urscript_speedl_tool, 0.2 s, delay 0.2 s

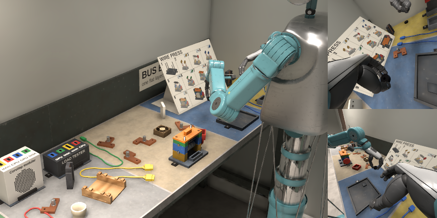R 438 810 2029, -9 82 -57, -99 0 15, 72, tips 15 3 124, 24 90 126, 7 90 125. L 234 898 1954, 0 100 1, 16 1 -99, 22, tips 15 -27 124, 24 -64 126, 6 -64 125. Base. Camera 1002, 1 44 90, 100 -1 0

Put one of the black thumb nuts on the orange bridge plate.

speedl(in_tool([0.000, 0.000, 0.000, 0.00, 0.00, 0.00]), a=5) # right
rq_move(62) # right
set_thumb([0.000, 0.000, 0.000]) # right
set_index([0.000, 0.000, 0.000]) # right
set_middle([0.000, 0.000, 0.000]) # right
speedl(in_tool([-0.129, 0.146, -0.094, 0.03, 0.00, -0.45]), a=5) # left
rq_move(237) # left
set_thumb([0.000, 0.000, 0.000]) # left
set_index([0.000, 0.000, 0.000]) # left
set_middle([0.000, 0.000, 0.000]) # left
set_base([0.000, 0.000, 0.00])
